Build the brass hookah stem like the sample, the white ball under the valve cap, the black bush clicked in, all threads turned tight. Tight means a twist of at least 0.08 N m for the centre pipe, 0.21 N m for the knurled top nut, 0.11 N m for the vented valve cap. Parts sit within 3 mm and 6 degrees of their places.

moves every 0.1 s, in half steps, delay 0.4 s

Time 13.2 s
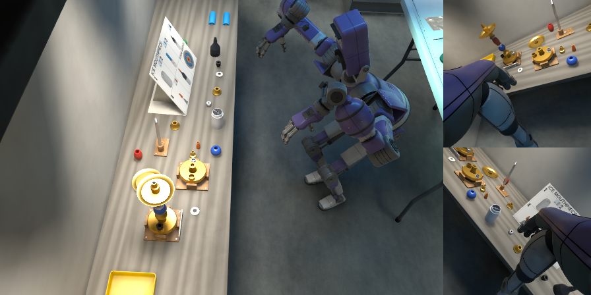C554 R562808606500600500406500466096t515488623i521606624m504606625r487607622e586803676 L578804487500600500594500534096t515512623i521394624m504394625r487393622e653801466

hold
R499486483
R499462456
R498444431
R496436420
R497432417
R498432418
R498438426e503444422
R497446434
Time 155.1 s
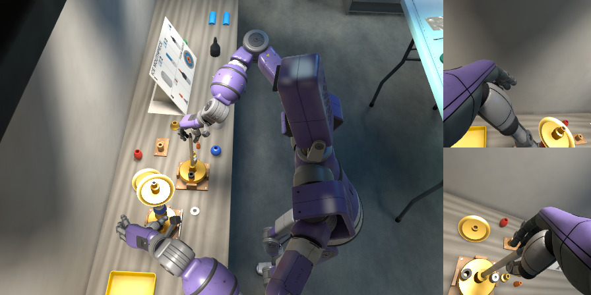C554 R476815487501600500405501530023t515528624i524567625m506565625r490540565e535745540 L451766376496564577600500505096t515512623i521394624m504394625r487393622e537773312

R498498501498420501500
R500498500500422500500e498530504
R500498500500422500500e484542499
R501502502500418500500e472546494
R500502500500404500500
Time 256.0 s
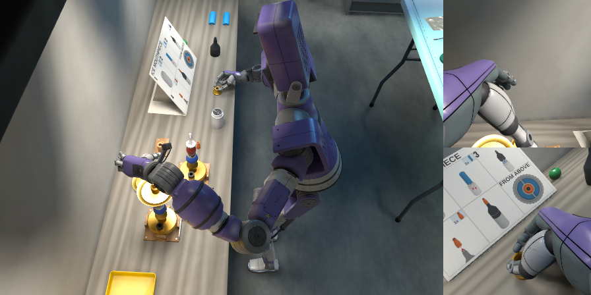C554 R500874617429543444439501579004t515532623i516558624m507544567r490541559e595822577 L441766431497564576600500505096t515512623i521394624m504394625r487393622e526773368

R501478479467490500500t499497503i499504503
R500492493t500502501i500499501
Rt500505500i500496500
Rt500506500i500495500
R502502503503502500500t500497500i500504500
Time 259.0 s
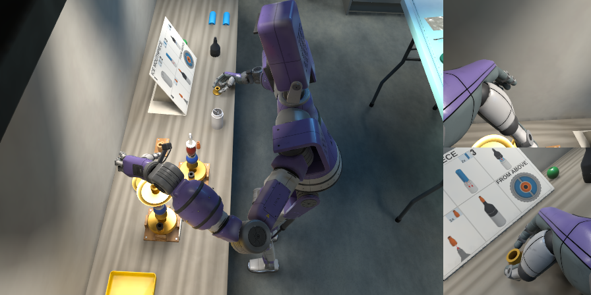C554 R501879618428544446440499580020t515522625i515568626m507544574r490540566e590826574 L441766431497564576600500505096t515512623i521394624m504394625r487393622e527773368

Rt501513497i502490497
Rt501514497i502488497m500500497r500500497
Rt501514497m500500497r500500497
Rt500514497i501487496m500500497
Rm500500497r500500497
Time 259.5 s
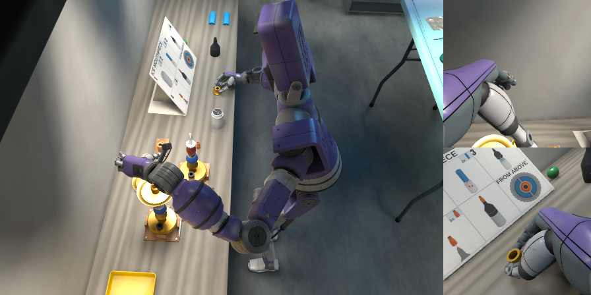C554 R501879618428544446440499580015t515524625i515564625m507544573r490541564e590826574 L441766431497564576600500505096t515512623i521394624m504394625r487393622e527773368

Ri502486496m500500497r500500497
Rt501515496m500500497
Rm500500497r500501497
Rt501516496m500500497
R500496500i502485495m500500497
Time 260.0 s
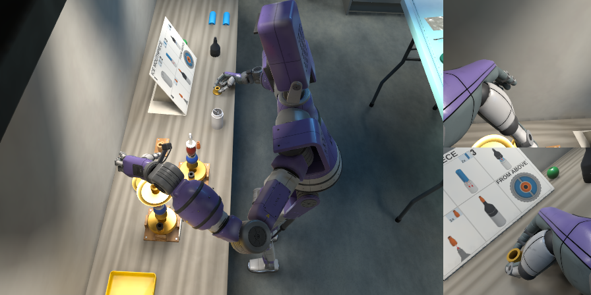C554 R501879618428544446440499580014t515525625i515564626m507544568r490541560e590826574 L441766431497564576600500505096t515512623i521394624m504394625r487393622e527773368

R500476497497500500500t501516496r500501499
R504456495490500500500i503484495m500501498
R515452481470502503500t501517496r500501499
R527460466448502507500t501519495i503482494
R533466454432500507500t501520494i502481493
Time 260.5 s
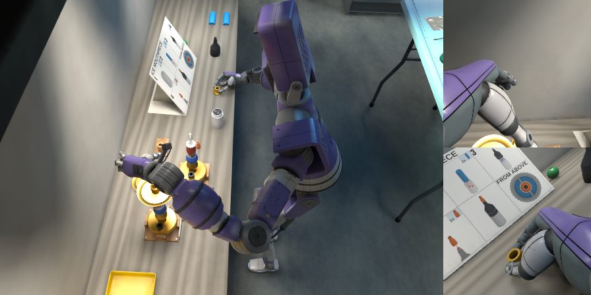C554 R501878618428544446440500580014t515525625i515564626m507544564r490542557e591826574 L441766431497564576600500505096t515512623i521394624m504394625r487393622e527773368

R534468449427496503500t502520494
R533468442425492497500
R532468437424490493500
R532464430423486489500e534472504
R532464427425482485500e528482496
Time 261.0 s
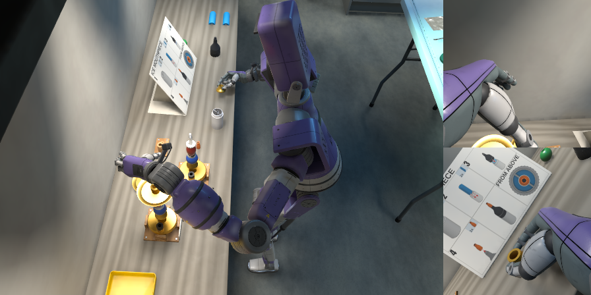C554 R506866610427518434440529574014t514526624i515564625m507545562r490543556e600821575 L441766431497564577600500505096t515512623i521394624m504394625r487393622e527773368

R527464421428478482500
R523466419431474480500e520480503
R517464411433472476500e515482506
R512462405435468472500
R505462398438466469500e505480516
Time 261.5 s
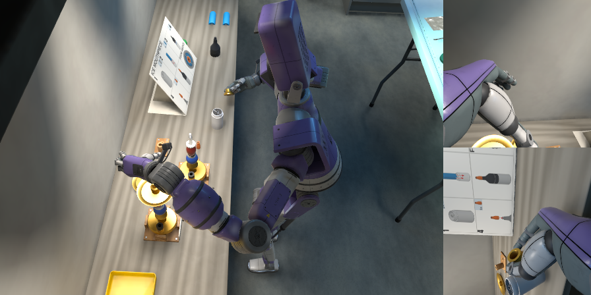C554 R515856593434477428439572533014t514526624i515564625m507545562r490543556e609814575 L441766431496564577600500505096t515512623i521394624m504394625r487393622e527773368

R497458391440464465500e498486517
R488458386446462463500
R477454379449462461500
R466454380454464460500
R460454382457464457500e448508535
